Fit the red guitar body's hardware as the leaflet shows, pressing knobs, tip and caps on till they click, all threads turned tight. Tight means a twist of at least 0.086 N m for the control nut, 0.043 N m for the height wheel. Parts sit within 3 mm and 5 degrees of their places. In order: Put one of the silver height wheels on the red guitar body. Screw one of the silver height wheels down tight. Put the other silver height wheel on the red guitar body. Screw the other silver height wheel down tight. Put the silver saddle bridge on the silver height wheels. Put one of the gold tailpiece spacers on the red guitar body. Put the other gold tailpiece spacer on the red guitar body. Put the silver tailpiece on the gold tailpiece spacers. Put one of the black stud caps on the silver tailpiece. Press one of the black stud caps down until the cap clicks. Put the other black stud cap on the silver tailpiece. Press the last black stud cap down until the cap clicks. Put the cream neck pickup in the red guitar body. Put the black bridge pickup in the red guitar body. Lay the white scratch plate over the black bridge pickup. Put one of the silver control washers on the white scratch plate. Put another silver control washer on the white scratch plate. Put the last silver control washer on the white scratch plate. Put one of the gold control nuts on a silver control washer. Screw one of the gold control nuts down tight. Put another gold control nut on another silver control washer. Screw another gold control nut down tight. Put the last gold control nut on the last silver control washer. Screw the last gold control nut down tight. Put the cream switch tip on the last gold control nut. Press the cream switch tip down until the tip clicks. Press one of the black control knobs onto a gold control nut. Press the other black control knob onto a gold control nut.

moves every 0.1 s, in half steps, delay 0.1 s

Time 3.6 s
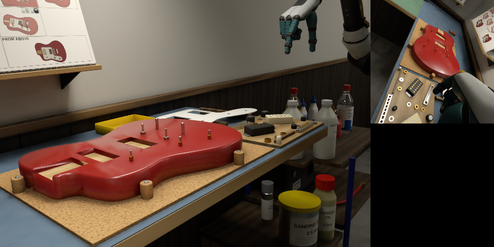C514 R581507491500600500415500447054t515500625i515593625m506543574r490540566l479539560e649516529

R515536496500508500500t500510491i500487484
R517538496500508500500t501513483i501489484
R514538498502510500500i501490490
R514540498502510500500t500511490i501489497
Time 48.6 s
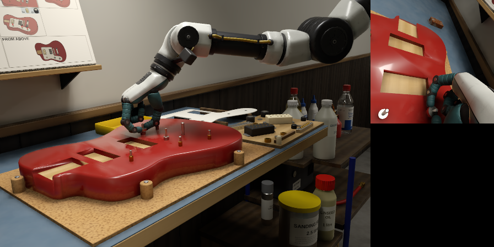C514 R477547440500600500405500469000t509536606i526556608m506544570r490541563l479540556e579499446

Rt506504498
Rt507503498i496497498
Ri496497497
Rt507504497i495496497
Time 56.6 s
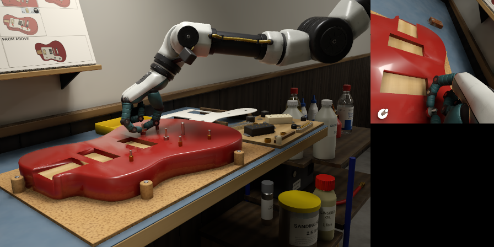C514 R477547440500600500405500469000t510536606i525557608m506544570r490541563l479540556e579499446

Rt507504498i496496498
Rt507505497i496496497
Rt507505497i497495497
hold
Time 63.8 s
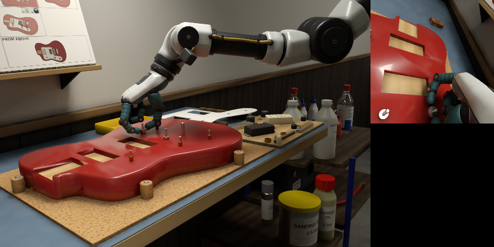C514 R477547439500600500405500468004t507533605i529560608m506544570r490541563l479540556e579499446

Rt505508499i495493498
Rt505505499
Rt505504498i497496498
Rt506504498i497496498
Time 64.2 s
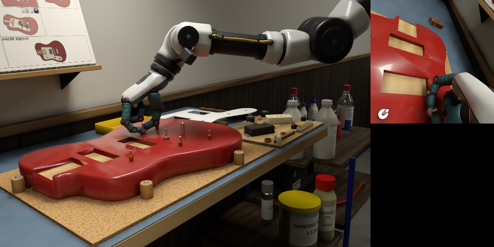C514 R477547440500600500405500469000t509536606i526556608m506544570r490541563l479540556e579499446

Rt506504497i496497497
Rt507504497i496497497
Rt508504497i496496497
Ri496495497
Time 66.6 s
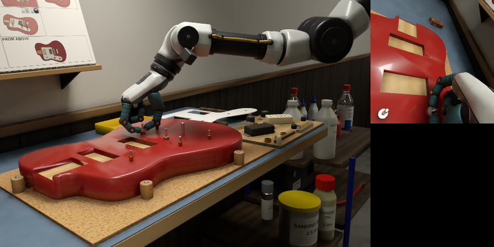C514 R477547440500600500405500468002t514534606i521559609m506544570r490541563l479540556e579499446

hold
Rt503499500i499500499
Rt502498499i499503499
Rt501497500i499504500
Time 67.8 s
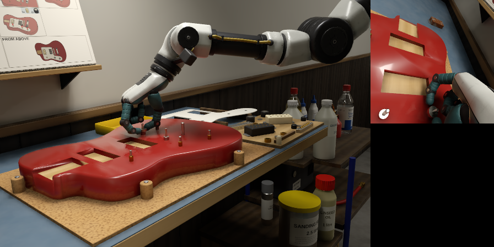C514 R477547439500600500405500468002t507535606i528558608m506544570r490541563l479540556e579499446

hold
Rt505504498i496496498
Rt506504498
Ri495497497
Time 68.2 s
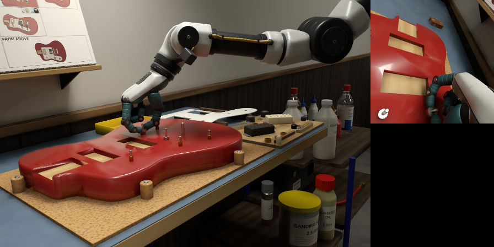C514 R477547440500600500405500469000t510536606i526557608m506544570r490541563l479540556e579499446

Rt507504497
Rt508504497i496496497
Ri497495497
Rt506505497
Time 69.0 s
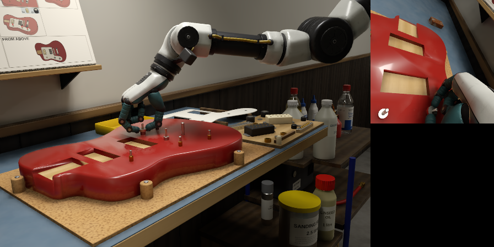C514 R477547440500600500405500468005t518533606i518561609m506544570r490541563l479540556e579499446

Rt495499500i505502500
Rt490501500i509499500
Rt488502500i510496500
Rt492503500i506495500
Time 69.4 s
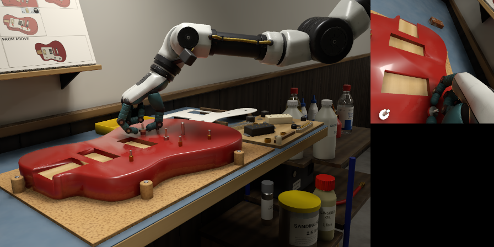C514 R477548439500600500405500468008t512531606i525564608m506544570r490541563l479540556e580500446

Rt498505499i501494499
Rt504507499i497493498
Rt505508498i495492497
Rt505505499i496495498
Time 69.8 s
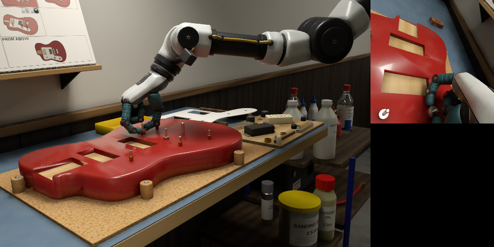C514 R477547439500600500405500468000t508536606i528557607m506544570r490541563l479540556e579499446

Rt505504498
Rt506503498i497496498
Rt506504498i496497498
Rt507504498
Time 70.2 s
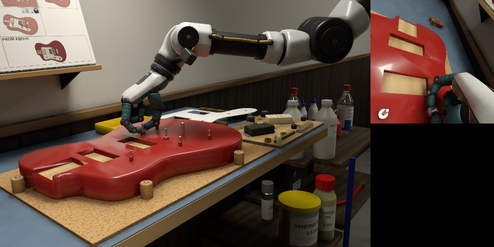C514 R477547440500600500405500469000t510536606i526557608m506544570r490541563l479540556e579499446

Rt507504498i495496497
Rt507504497
Rt507505497i497495497
hold
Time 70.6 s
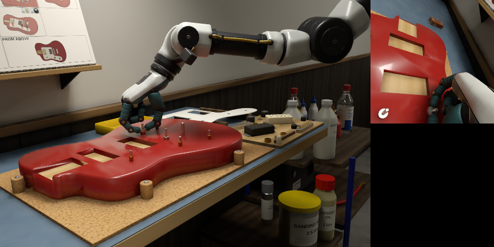C514 R477547440500600500405500468003t515534606i520560609m506544570r490541563l479540556e579499446

Rt503499500i499501500
Rt502497500i500504500
Rt501497500
Rt497498499i503502499
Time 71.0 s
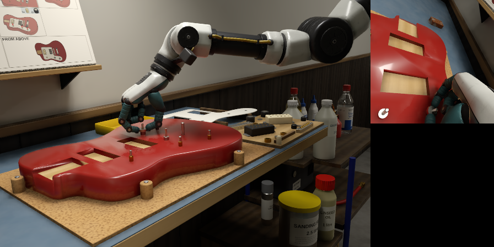C514 R477547439500600500405500468007t519532606i518563609m506544570r490541563l479540556e579499446

Rt492500500i507500500
Rt488502500i510497500
Rt489503500i508496500
Rt495504500i503495499
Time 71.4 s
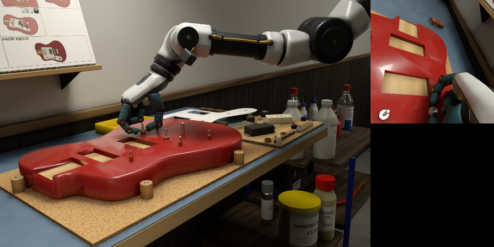C514 R477547439500600500405500468007t509532606i527562608m506544570r490541563l479540556e579500446

Rt502506499i498493498
Rt506508499i496492498
Rt506506499i496494498
hold
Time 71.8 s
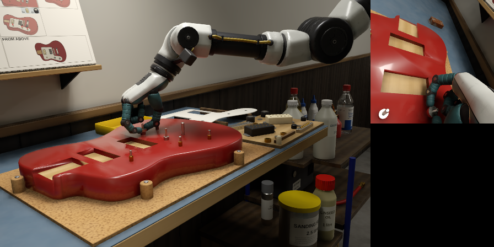C514 R477547439500600500405500468000t508536606i527556607m506544570r490541563l479540556e579499446

Rt505504498i496496498
Rt506503498i496496498
Rt507503497i496497497
Rt507504497i496496497
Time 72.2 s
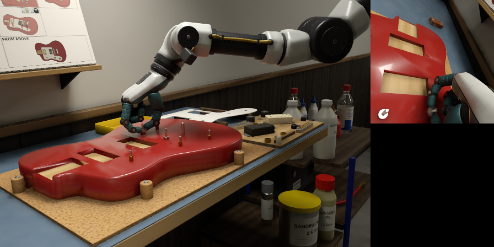C514 R477547439500600500405500468001t511535606i524557608m506544570r490541563l479540556e579499446

Rt507505497i496496497
Rt507505497
hold
Rt503499500i499500500
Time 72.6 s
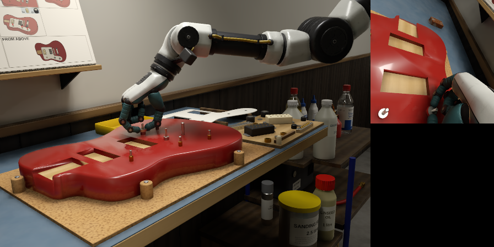C514 R477547440500600500405500468003t517534606i519560608m506544570r490541563l479540556e579499446

Rt502498500i499503500
Rt502497500i499504500
Rt499498499i501503499
Rt494499500i505501500
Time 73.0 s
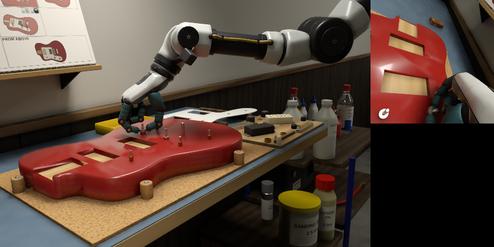C514 R477547439500600500405500468008t519531606i518563608m506544570r490541563l479540556e579499446

Rt490501500i510498500
Rt489502500i510496500
Rt493503500i505495500
Rt499505499i500494499
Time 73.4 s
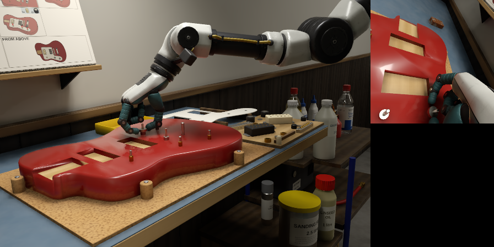C514 R477547439500600500405500468006t508532606i529561608m506544570r490541563l479540556e579499446

Rt504508499i496492498
Rt505508498i495493497
Rt505505499
Rt505504498i497496498
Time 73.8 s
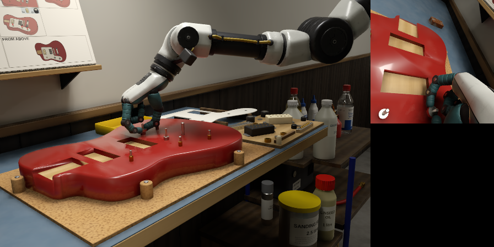C514 R477547439500600500405500469000t509537606i526556608m506544570r490541563l479540556e579499446

R502498498t506503498i497496498
Rt506504498i496497498
Rt507504498
Rt507504497i496496497
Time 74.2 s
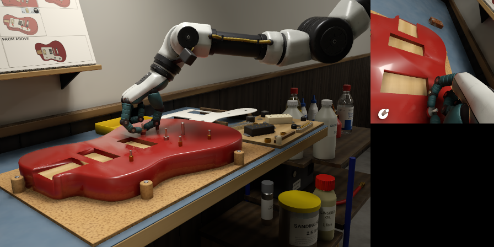C514 R477547440500600500405500468001t511535606i523558608m506544570r490541563l479540556e579499446

Rt507504497i496495497
Rt506505497
Rt505505497
Rt503498500i500501500
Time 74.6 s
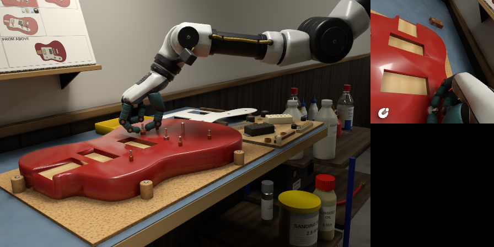C514 R477547440500600500405500468003t517534606i518560608m506544570r490541563l479540556e579499446

Rt502497500i500504500
Rt500497500
Rt496499500i504502500
Rt491501500i508499500
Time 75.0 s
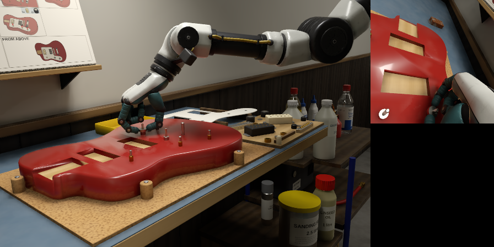C514 R477548439500600500405500468008t519531606i518564609m506544570r490541563l479540556e579499446

Rt488502500i510497499
Rt491503500i507496499
Rt497504499i502495499
Rt503507499i498493499
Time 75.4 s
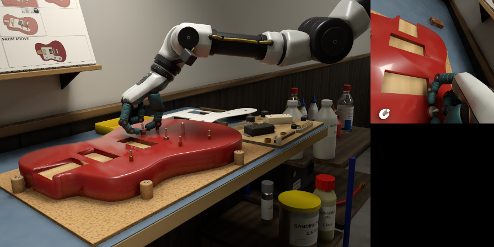C514 R477548439500600500405500468004t507533606i529560608m506544570r490541563l479540556e579499446

Rt505508498i495492498
Rt505505499
Rt505504499
Rt506504498i497496497
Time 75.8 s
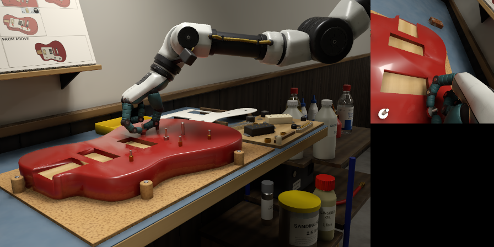C514 R477547440500600500405500469000t509536606i526556608m506544570r490541563l479540556e579499446

Rt506504498i496497497
Rt507504497i496497497
Rt507504498i496496498
Rt507504498i496495498
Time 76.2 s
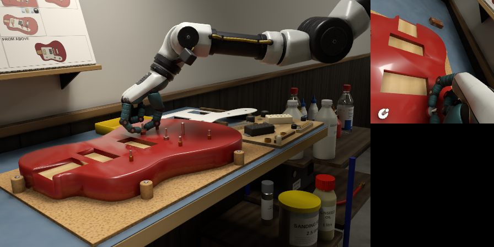C514 R477547440500600500405500468002t513535606i523559608m506544570r490541563l479540556e579499446

Rt507505497
hold
Rt503499499i499500499
Rt502498499i499503499
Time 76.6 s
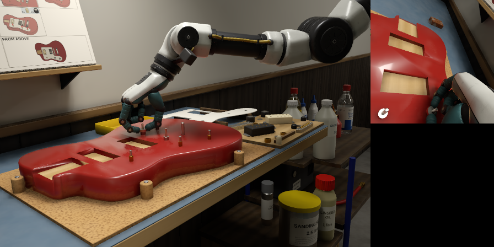C514 R477547440500600500405500468004t518534606i519560609m506544570r490541563l479540556e579499446

Rt501497499i499504499
Rt498498500i502503500
Rt493500500i507501500
Rt489502501i510498500
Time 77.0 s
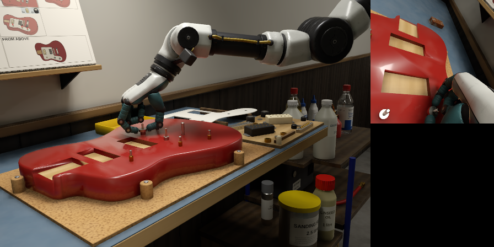C514 R477548439500600500405500468009t518531605i519564608m506544570r490541563l479540556e579499446

Rt489503501i509496500
Rt494504500i504495500
Rt501505499i499493499
Rt505507498i496492498
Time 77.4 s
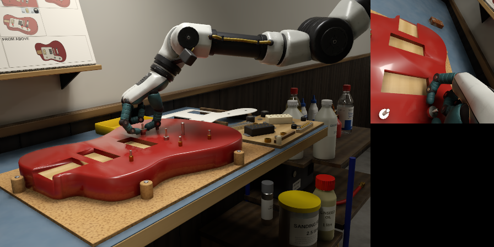C514 R477548439500600500405500468003t506534606i529559608m506544570r490541563l479540556e579499446

Rt506506499i495494498
hold
Rt505504498
Rt506504498i497496497
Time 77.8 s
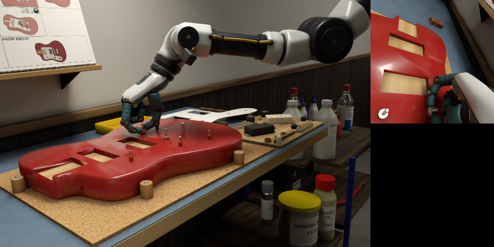C514 R477547440500600500405500469000t509536607i525557609m506544570r490541563l479540556e579499446

Rt507504498i497496497
Rt507504498i496496497
Rt507504497i496496497
Rt507505497
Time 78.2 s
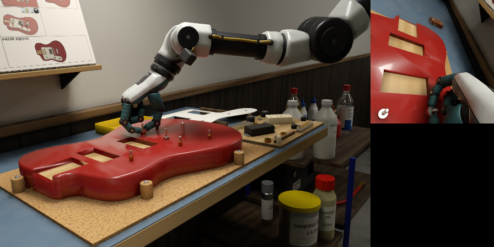C514 R477547440500600500405500468002t513534606i522559609m506544570r490541563l479540556e579499446

Rt506505497i498494497
Rt503499500i498500500
Rt502498499i498502499
Rt501497499i499504499
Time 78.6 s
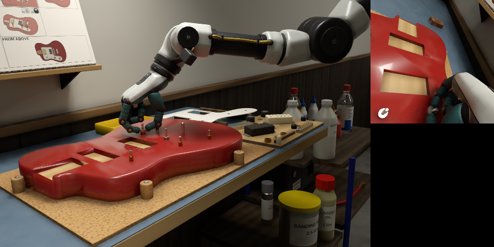C514 R477547440500600500405500468005t518533606i518561609m506544570r490541563l479540556e579499446

Rt500498499i501503499
Rt495499500i505502500
Rt490501501i509499500
Rt488502501i510496500
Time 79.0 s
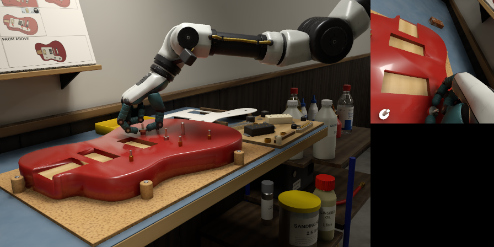C514 R477548439500600500405500468009t516531605i521564608m506544570r490541563l479540556e579499446

Rt492503500i506495500
Rt499505499i501494499
Rt504507498i497493498
Rt506508499i496492498
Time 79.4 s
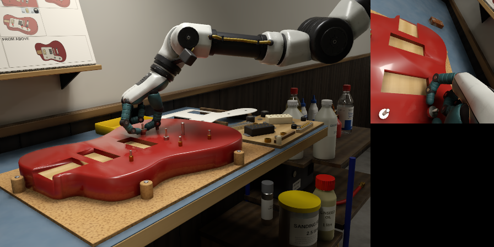C514 R477548439500600500405500468001t507535606i528558608m506544570r490541563l479540556e579499446

Rt505505499i496495498
Rt505504499
Rt505504498i496497498
Rt506504498
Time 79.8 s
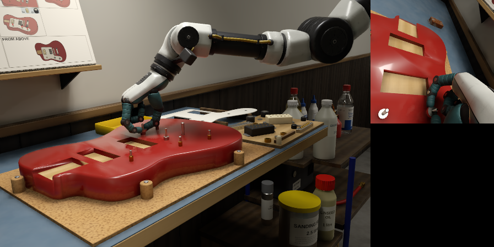C514 R477547440500600500405500469000t510536606i526557608m506544570r490541563l479540556e579499446

Rt507504497i496497497
Rt508504497i496496497
Ri496496497
Rt506505497
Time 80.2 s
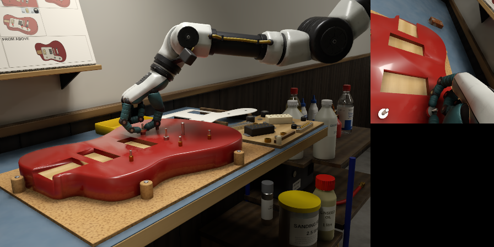C514 R477547440500600500405500468002t515534606i521560608m506544570r490541563l479540556e579499446

Rt505505497
Rt503499500i499501500
Rt502497500i498504500
Ri499504500
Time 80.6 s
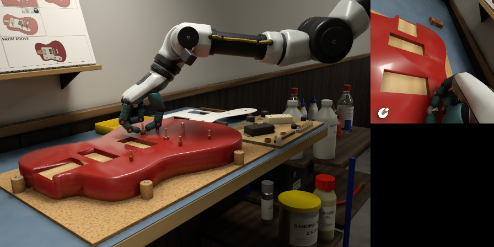C514 R477547440500600500405500468004t518533606i519561608m506544570r490541563l479540556e579499446

R502498498t497498500i503502500
Rt492500500i508500500
Rt489502500i510497500
Rt490503500i508496500
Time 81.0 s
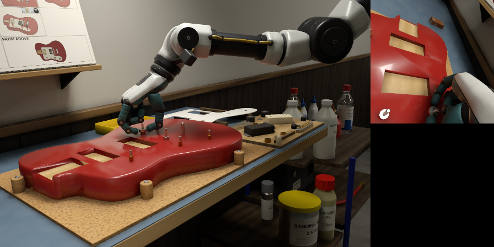C514 R477548439500600500405500468008t514531606i524564609m506544570r490541563l479540556e579499446

Rt496504499i503495499
Rt501506499i498493498
Rt505508498i495492497
Rt506506499
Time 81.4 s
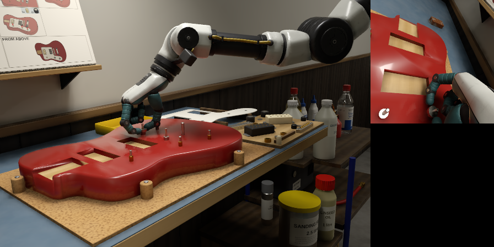C514 R477548439500600500405500468001t507535606i528558608m506544570r490541563l479540556e579499446

hold
Rt505504498i497496498
Rt506503498i496496498
Rt507503498
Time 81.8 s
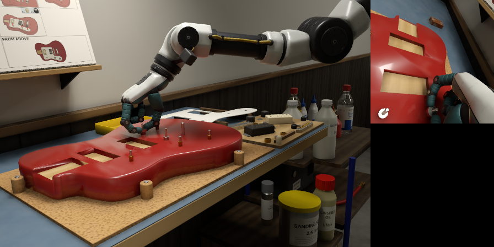C514 R477547440500600500405500469000t510536606i525557608m506544570r490541563l479540556e579499446

Rt507504497i496496497
Rt507504497i496496497
Rt506505497i496495497
Rt506505497
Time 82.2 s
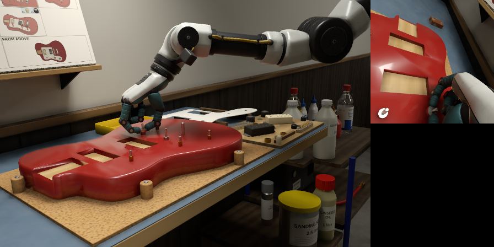C514 R477547440500600500405500468003t515534606i520560609m506544570r490541563l479540556e579499446

Rt503499500i499500500
Rt502498500i500503500
Rt501497500i499504500
Rt499498499i502503499
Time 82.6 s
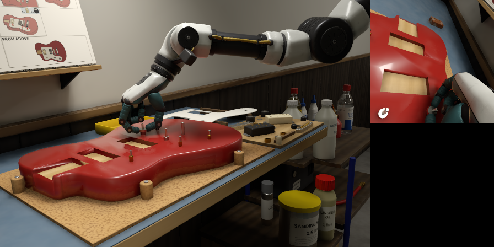C514 R477548440500600500405500468006t519532606i518562609m506544570r490541563l479540556e579499446

Rt494499500i506501500
Rt490501500i510498500
Rt489502501i510496500
Rt493503500i505495499
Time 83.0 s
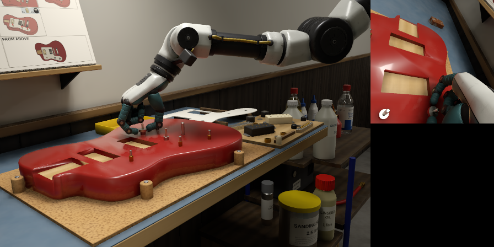C514 R477548439500600500405500468007t511531606i526563609m506544570r490541563l479540556e579500446

Rt499505499i499494498
Rt504508498i496492498
Rt505508498i495493498
Rt505505499
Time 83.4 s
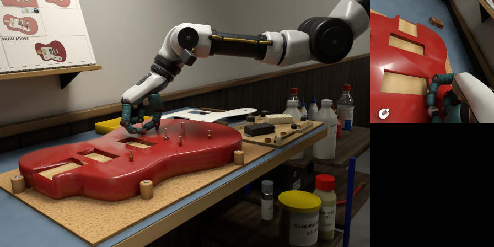C514 R477548440500600500405500468000t508536606i527556607m506544570r490541563l479540556e579499446

Rt505504499
Rt506503498i497496498
Rt506503498i496496498
Rt507504497i496497497
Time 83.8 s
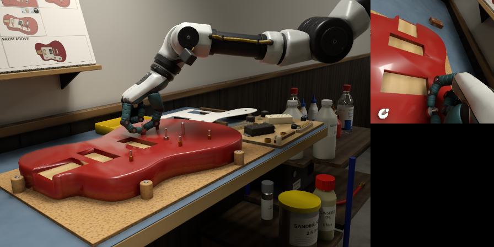C514 R477547440500600500405500468000t511535606i525557608m506544570r490541563l479540556e579499446

Rt507504497i496496497
Rt507504497i496495497
Rt506505497
hold
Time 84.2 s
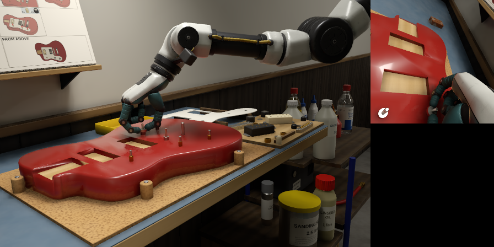C514 R477547440500600500405500468003t516534606i519560608m506544570r490541563l479540556e579499446

Rt502503498i500496498
Rt502500499i500501499
Rt502497500i500504500
hold
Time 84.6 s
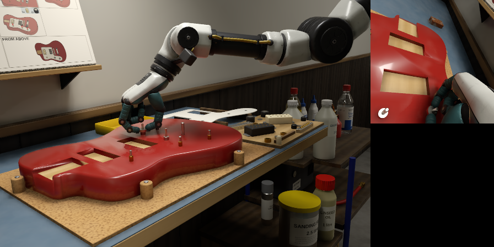C514 R477548440500600500405500468004t518533606i518561608m506544570r490541563l479540556e579499446

Rt500498500
hold
Rt499500500i501501500
Ri500501500
